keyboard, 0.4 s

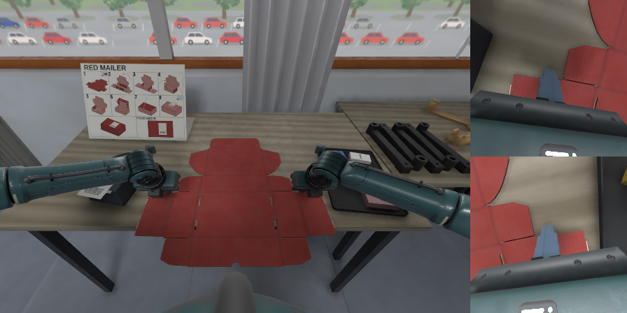R 216 518 433, -1 89 45, 100 1 0, 0. L -214 518 431, 0 90 44, 100 0 0, 0. Base. Head 0 41. Camera 534, 0 66 75, 100 0 0

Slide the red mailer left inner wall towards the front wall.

R> s12 L> a1 s13
